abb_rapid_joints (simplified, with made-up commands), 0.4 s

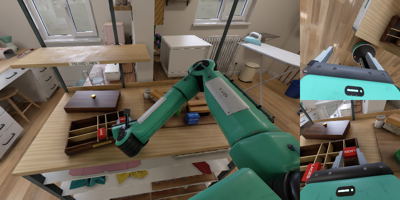R joints 94 23 -119 125 -164 96 119, 569 -73 65, 90 -7 -42, -7 -100 2, 42. L joints 139 68 -123 103 109 -99 32, 513 439 267, 0 0 -100, 0 -100 0, 110. Torso joints 618. Base. Head -23 39. Camera 134 -31 539, 71 -30 -63, -38 -92 0
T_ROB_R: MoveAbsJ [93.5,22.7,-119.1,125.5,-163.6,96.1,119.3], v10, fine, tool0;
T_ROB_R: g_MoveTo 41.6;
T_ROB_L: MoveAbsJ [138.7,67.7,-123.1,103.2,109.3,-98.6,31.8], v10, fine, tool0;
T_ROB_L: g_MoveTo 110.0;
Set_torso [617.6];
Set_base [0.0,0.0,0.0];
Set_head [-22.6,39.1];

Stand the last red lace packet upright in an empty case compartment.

T_ROB_R: MoveAbsJ [93.5,22.8,-118.9,125.4,-163.3,95.7,119.2], v10, fine, tool0;
T_ROB_R: g_MoveTo 56.7;
